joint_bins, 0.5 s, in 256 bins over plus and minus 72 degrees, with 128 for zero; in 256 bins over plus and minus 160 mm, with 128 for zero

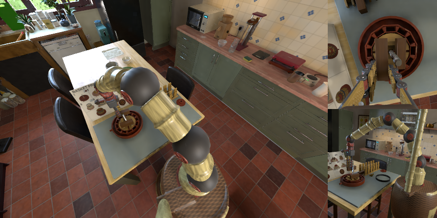R joints -31 27 21 78 0 53 116, 596 340 187, 0 0 -100, -100 -9 0, 27. Torso joints 356. Base. Camera 48 173 911, 53 -19 -82, -33 -94 1

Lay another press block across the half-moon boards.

128 132 131 128 128 122 128 0 128 128 128 128
